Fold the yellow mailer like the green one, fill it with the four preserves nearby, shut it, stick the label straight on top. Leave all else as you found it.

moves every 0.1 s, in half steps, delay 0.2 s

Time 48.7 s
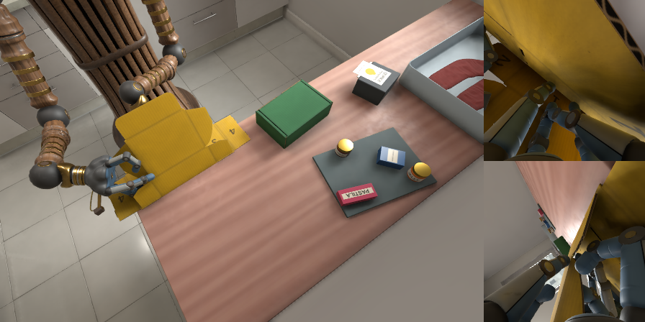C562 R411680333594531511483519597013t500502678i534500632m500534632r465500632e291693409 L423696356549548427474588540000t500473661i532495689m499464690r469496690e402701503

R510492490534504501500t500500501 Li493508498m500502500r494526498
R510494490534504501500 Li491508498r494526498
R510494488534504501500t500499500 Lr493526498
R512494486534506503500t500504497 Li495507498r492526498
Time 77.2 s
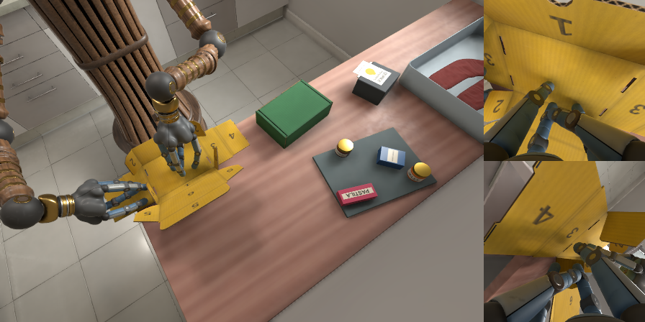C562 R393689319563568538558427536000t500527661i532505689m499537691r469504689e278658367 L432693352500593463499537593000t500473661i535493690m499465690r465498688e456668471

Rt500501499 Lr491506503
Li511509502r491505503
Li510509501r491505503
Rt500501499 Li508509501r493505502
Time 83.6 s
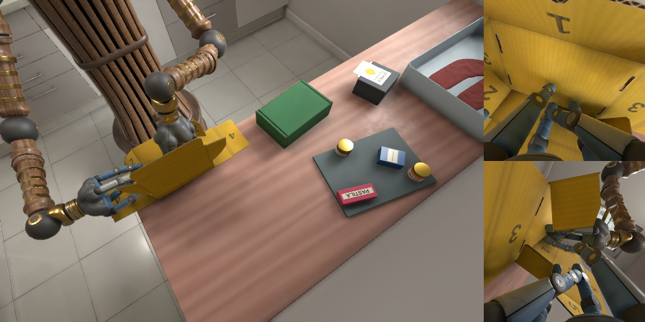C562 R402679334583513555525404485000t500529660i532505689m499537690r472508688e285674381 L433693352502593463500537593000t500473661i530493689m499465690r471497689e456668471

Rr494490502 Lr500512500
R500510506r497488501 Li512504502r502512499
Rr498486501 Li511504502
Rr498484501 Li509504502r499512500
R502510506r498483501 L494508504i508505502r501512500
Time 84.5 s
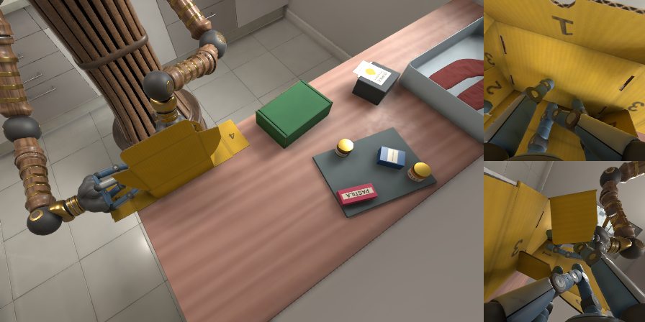C562 R400681336583513555525405484000t500529660i532505689m499537690r468514689e283676383 L432688352500593464500536593000t500473661i540498691m499465690r471508689e457666469

Rr497475501 L477418537490518502500i492497499r498489501e518490510
Rr497474500 L465434545488520502500e510504520
Rr497473500 L455466547488518502500i497499499r500497500e499520530
Rr498472500 L443490547488514504500
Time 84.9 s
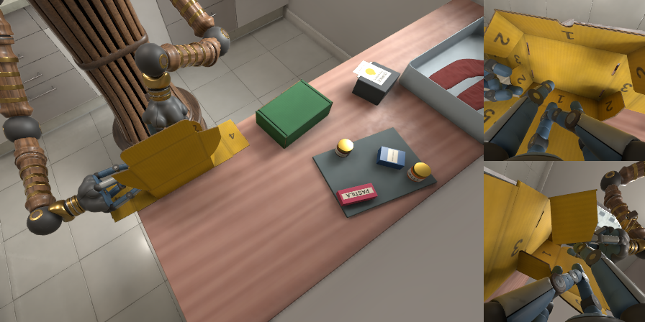C562 R400681336583513555525404485000t500529660i532505689m499537690r468513689e283676383 L427672359494590457511543590000t500473661i534495690m499465690r468497690e461664472

Rr497471500 L431498550490514504500
Rr497470500 L421498550490514502500
Rr497469500 L415498548490512502500
Rr496469500 L413500542490512504500e470532519
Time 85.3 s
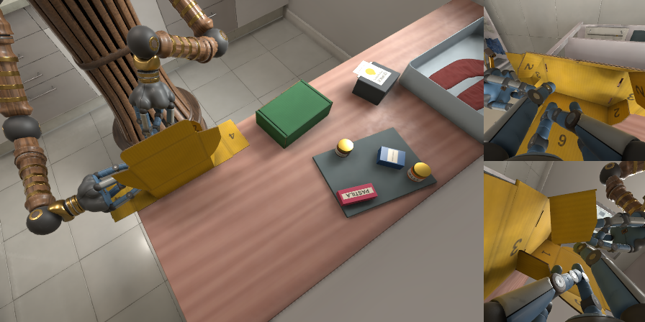C562 R400680336583513555525404485000t500529660i532505689m499537690r469511689e283676383 L411670369488586450519551584000t500473661i532495689m499465690r468497690e456673479

Rr497468499 L415502536490512504500
Rr498467498 L417512528486508504500
Rr497466498 L415532522480504506500
Rr496465499 L426546516478502509500
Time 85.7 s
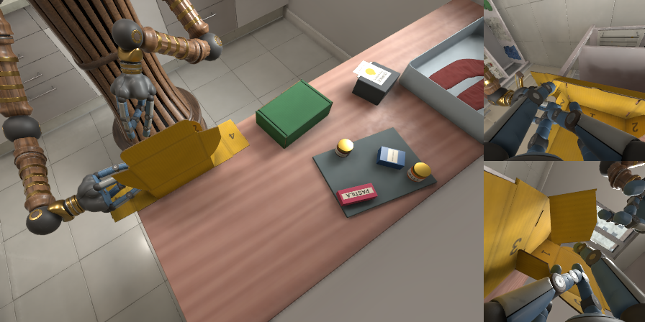C562 R400680336583513555525404485000t500529660i532505689m499537690r469510689e284676383 L392671377482580443524560577000t500473661i532495689m499465690r468497690e447681484

Rr497464498 L450550509482500506500e424560582
Rr497463498 L474546499488500504500e443540561
Rr497462498 L492542484e469520533
Rr497462498 L507530474e498502504
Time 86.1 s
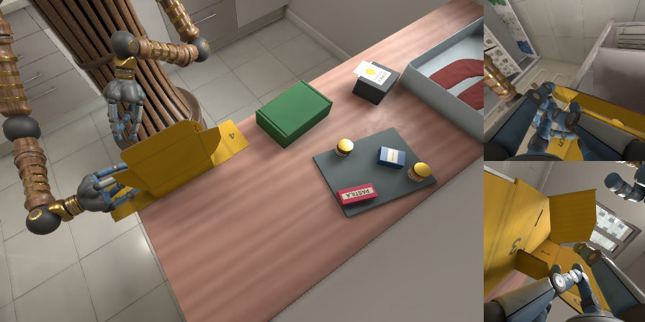C562 R400680336583513555524404486000t500529660i532505689m499537690r469508689e284676383 L380681378478571433521570568000t500473661i532494689m499465690r468496690e431694500

Rr496461497 L517512468500500500500e520490482
Rr497460497 L523498465e531482471
L525492463e533480469
L525490461r498500500e531478469
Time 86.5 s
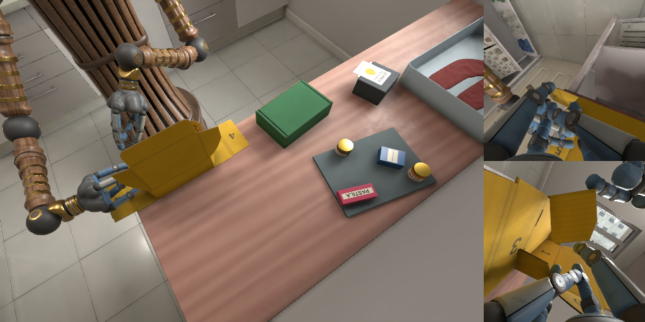C562 R400680335583513555524404486000t500529660i532505689m499537690r469509689e284676383 L383685371478571433521570568000t500473661i532494689m499465690r469497690e433692497

L525490461e529478469
R500520506500500502500 L519490472e521484477
R502524506486500492500r496460497 Lr496498501e510494492
R502524506476498487500
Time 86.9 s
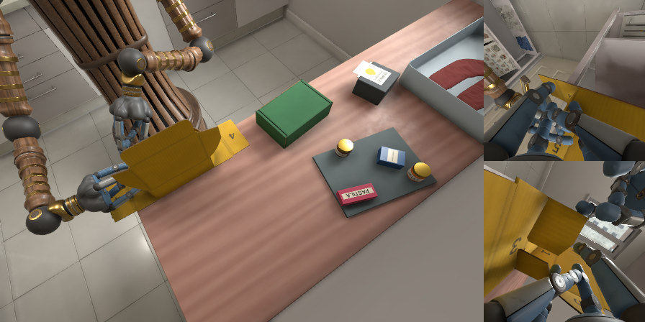C562 R400680335583513554523404488000t500529660i532505689m499537690r468509690e283676383 L388683363478571433521570568000t500473661i532494689m499465690r471498689e439688490

R502524504474498487500r496460497 Lr494496501
R502522504482500490500 L502500500
R502520502 Lr494495501
R502520502504500504500i499499500 Lr494495501
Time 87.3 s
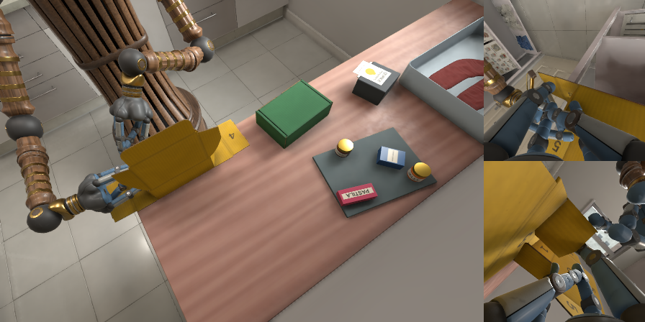C562 R400682336584513552510401509000t500529660i532506689m499537690r468502690e284678386 L388682363478571433521571568000t500473661i532494689m499465690r471499689e440688490

Ri499498500r497468496 Lr495495501
Lr492494502
L503500522500502500500
Ri500497501r496469497 L503500560500506500500
R502520502i500496501r498469497 L514500578498508500500r497499501
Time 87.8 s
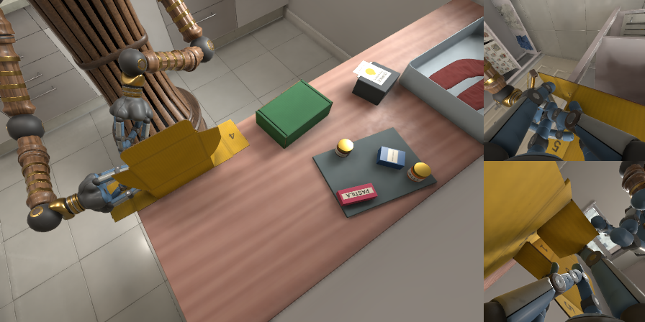C562 R400682336584513552510401510000t500529660i532507689m499537690r469501689e284678386 L388682363477571433521571568000t500473661i532494689m499465690r470497689e439688492

R504522502i499496500 L532502569498510500500r503503500
R504524500i496496499r498470497 L553504557498512502500r504503499e442534565
Ri496495499r498470498 L575506550498512502500r504503499e409538554
Ri500495500r497470498 L587506548498510502500e431524540
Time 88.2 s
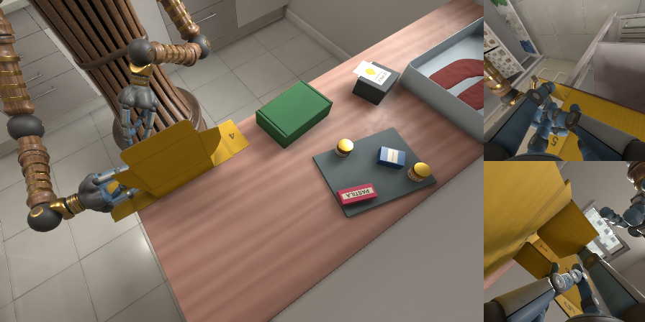C562 R400682336585513552510401510000t500529660i533507690m499537690r470502689e284678386 L393682378473569433526572564000t500473661i532494689m499465690r465495691e428696508

R502524502i500494500r496470498 L595508546498510502500
Ri499494500r494470498 L599508544500512500500e527496531
Ri499493500r494470499 L595506542500514500500e561486531
Rr494471499 L593504540500516500500e571480528
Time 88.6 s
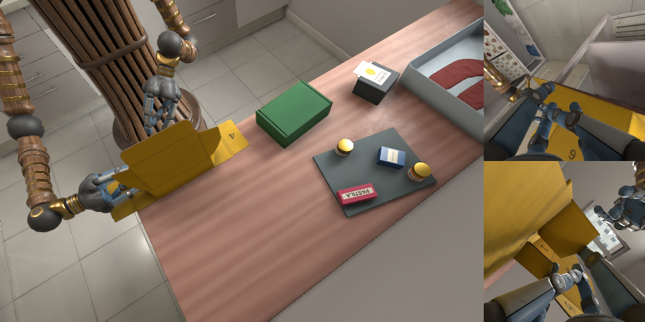C562 R400682336585513552509401510000t500529660i532508690m499537690r469502689e284678386 L412684389466567433529575560000t500473661i532494689m499465690r468497690e419700517

Ri499492500 L591504538500518500500e577476526
Rr500471497 L591502538502520500500e581470524
Rr505471496 L591502534502520500500e581466520
Ri498491499r505471496 L587502524500520500500e582460514
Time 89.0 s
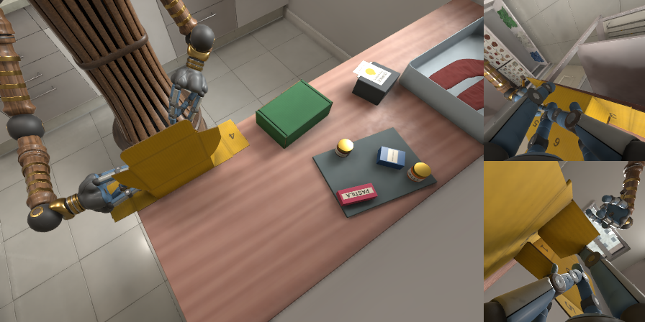C562 R401682336585513552510401510000t500529660i533507690m499537690r465503691e284678386 L432684398458566438537575555000t500473661i532494689m499465690r468497690e435695523

Rr498471497 L580502514500522500500
Rr505471495 L578500490502524500500
Ri497490499r496471497 L581500458502524498500
R500524504i498490500r505472495 L570498434502522498500
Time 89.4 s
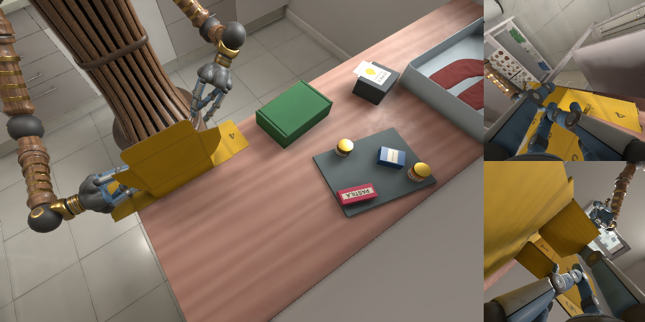C562 R401682335584514552510401510000t500529660i532507689m499537690r467503690e284678386 L449685403449566445544575549000t500473661i532494689m499465690r468497690e449688525

Rr495472497 L550496425500520498500
Rr495472496 L524500421500516498500
Ri496490499r494472496 L502506422500512498500e532454429
Ri496490500 L486510428498508498500e517466440
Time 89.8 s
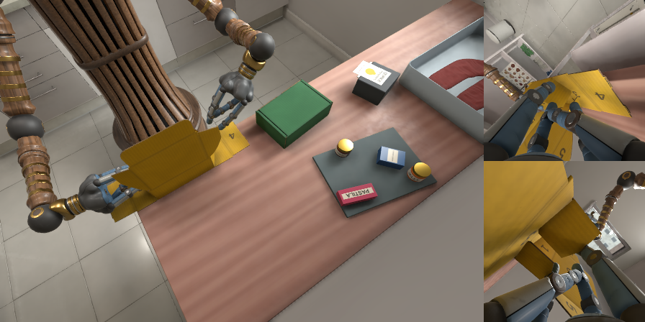C562 R401682335584514552510401509000t500529660i533507689m499537690r468503690e284678386 L465684388440567457554574540000t500473661i532494689m499465690r468497690e472669508

Ri497489500r490472498 L475514439498504498500e503482448
Ri499489500r485472500 L461518449498502500500e483504456
Ri499489500r483472501 L445520459e471520467
Rr489473501 L435518464498498504500e469524477
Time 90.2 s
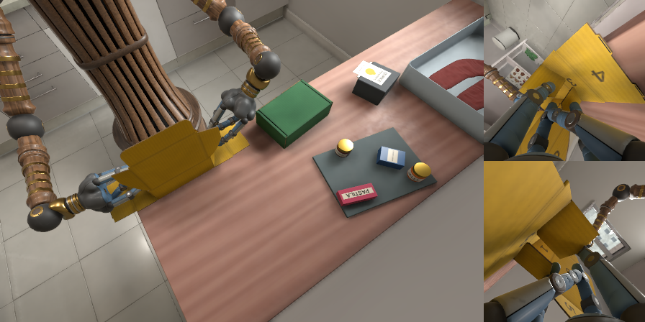C562 R400682336585514552510401509000t500529660i531506690m499537690r472503686e284678386 L461686374437567461557574536000t500473661i532494689m499465690r468497690e473664495

Ri500488500r482473502 L433514462494498506500i499499500e472522481
Ri501488500r491473501 L429518460492500510500i499497500e470522481
Rr485473501 L427518460494500512500t500499499m501503500r498494500
Rr487473501 L439512465494498510500i501498500m501503500r498496500
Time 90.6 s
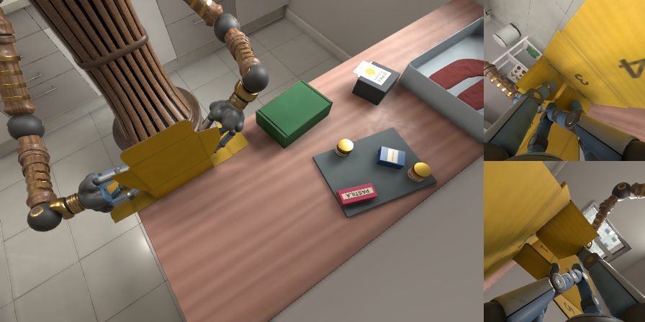C562 R400682336585514551510401510000t500529660i529506689m499537690r469503688e284678386 L449689365434564459554577534000t500472660i531496689m499463690r470500689e467668491

Ri502488500r489473500 L447508469m500502500r497497501
Ri503488500r489473500 L453504473498500502500t500496497i502499501m500504499
Rr490473500 L457504475i503499501m500505499
Ri504487501 L470504481t500499499r499500500
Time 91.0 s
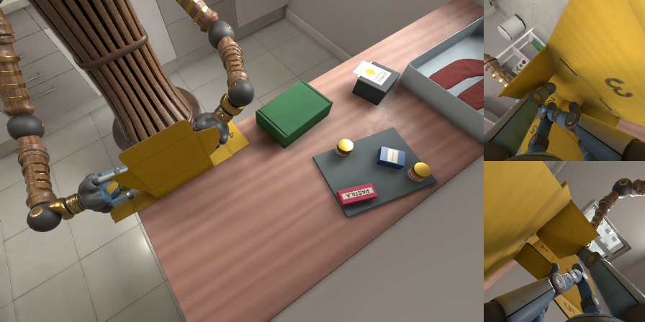C562 R400682336585514551510401509000t500529660i529506689m499537690r468503689e284678386 L436691357431558457549581532000t500473661i531494689m499463691r468495690e462671486

Rr490473500 L488502492i502500500m500504499
Ri504487501r492474500 L512498508t500499499
Rr493474500 L541496525t500498498i501500500m500504499r499501500
Ri504487501r495474499 L563492538502500498500r500501500e525490525
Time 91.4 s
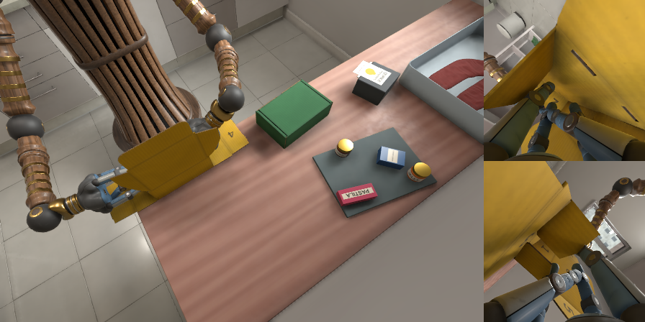C562 R400682335585513551510401509000t500529660i531506689m499537690r468503689e284678386 L431691354431558457549581531000t500472661i533494690m499464690r467495690e461671485

Rr494474499 L575490544504500494500i500501500m500502500e533482527
Ri504486501 L579486546506502490500r500501500e537478523
Ri504486501 L581482550510502486500t500499499i499501500m500503499e539472521
Rr492474500 L577478556508494488500e529484535
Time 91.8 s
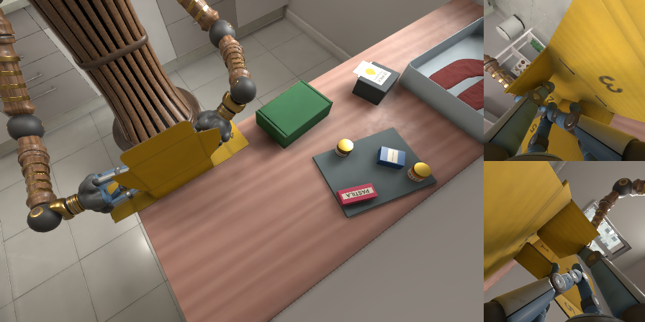C562 R401682335585514551510401509000t500529660i531506689m499537690r469503689e284678386 L443690362432560457551580533000t500472660i533494690m499464690r467496690e465670490

L570478562502480498500t500499499m500504499e508512562
L556482567498468504500m500501500r501500500
L538486567498466506500m500501500
Rr492474499 L520492564498466508500
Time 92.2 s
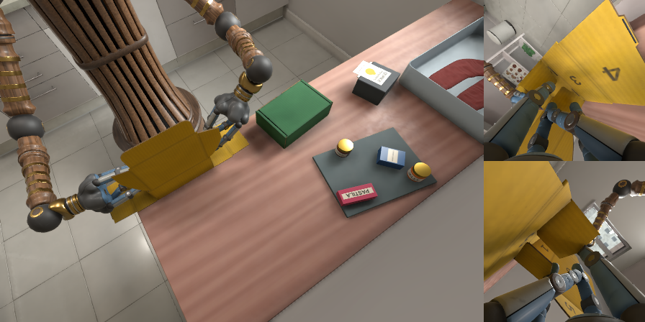C562 R401682335585514551510401509000t500529660i532506690m499537690r467503690e284678386 L462685376441565453551576541000t500472660i532495690m499464690r467496690e468672505

Rr492475499 L507498560500466508500
Rr493475499 L499502558500466510500
Ri503486500r493475500 L495502556500466510500
L493504556500466512500
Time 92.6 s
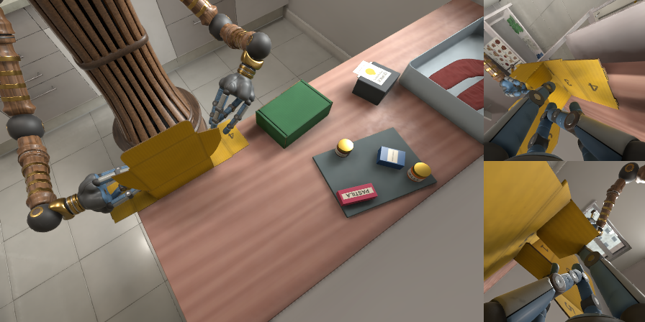C562 R400682335585514551510401509000t500529660i532506690m499537690r468503690e284678386 L466683390453562437534579552000t500472660i532495690m499463690r468496690e454685520

L489506558500466514500e397552527
Ri505486501r496475499 L485512554500470514500m500503500
Rr499475498 L483518546500474512500
Ri505485501 L481524540502478512500m500504499
